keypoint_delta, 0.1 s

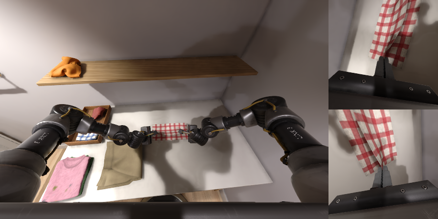R 175 695 412, -5 79 62, 0 -62 79, 2. L -81 696 404, 35 71 61, 10 62 -78, 2. Base. Head 0 48. Camera 1524, 0 74 67, 100 0 0

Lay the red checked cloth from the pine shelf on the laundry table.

R500502497500503497500498504 L503502496496503499496497506 B500500500 E499500
